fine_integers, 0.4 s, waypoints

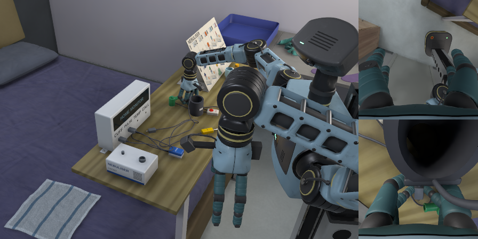R 403 -603 25, -2 2 -100, 72 70 0, 0, tips 19 -3 131, 19 9 132, -19 16 131, -19 -13 131. L 322 348 437, 0 0 -100, 0 -100 0, 112, tips 19 66 131, 19 -66 131, -19 -66 131, -19 66 131. Base. Camera 404 813 932, 2 -81 -58, -100 -6 4
40336,-60327,2487,-12121,-28691,-187,0,1890,-312,13088,1857,903,13196,-1857,1567,13096,-1857,-1281,13053,32194,34790,43682,-31414,5,34,11170,1856,6608,13105,1857,-6610,13103,-1857,-6611,13103,-1857,6610,13103,0,0,0

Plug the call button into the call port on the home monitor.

41586,-60789,7120,-11457,-28885,-158,0,1860,2663,10790,1857,-3632,9166,-1857,-2924,9710,-1857,3025,9684,32146,34815,43689,-31421,5,46,11170,1856,6608,13105,1857,-6610,13103,-1857,-6611,13103,-1857,6610,13103,2,-2,2
